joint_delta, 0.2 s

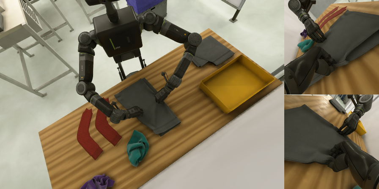R joints 68 23 -69 63 103 -75 -74, 520 -60 817, -1 5 -100, -26 97 5, 21, tips 15 29 124, 21 66 125, 4 64 125, -14 69 124, -30 69 111. L joints 69 49 -82 97 97 -47 -39, 468 137 817, 1 -5 -100, -26 96 -6, 0, tips 14 -34 124, 24 -47 125, 4 -48 125, -13 -47 122, -28 -49 109. Torso joints 270. Base. Camera 839 32 1786, -42 -1 -91, 27 95 -14

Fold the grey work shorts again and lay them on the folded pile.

R503502501503501496503537t500482501i500521500m501519500r501512498l501511499 L497499498496500501497500t502479493i496510495m500506498r500500500l500500500 B500500500
